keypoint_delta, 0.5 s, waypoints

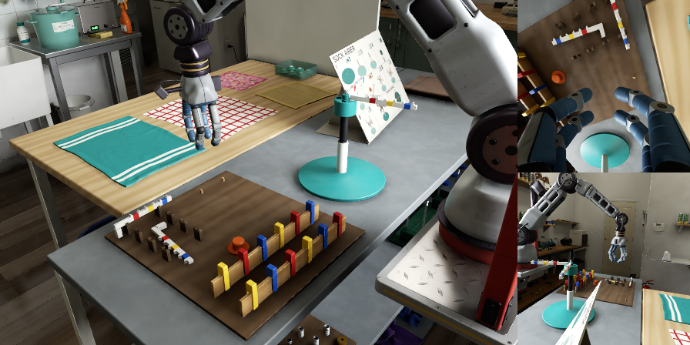R -142 425 923, 2 100 -1, -43 1 90, 29, tips 18 -22 147, 18 23 146, -18 22 147, -18 -23 147. Base. Camera 1499, -2 49 87, 100 4 0

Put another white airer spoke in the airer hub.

R343604441515499507482499495t500500499i500500500m500500500r500500500 B500500500
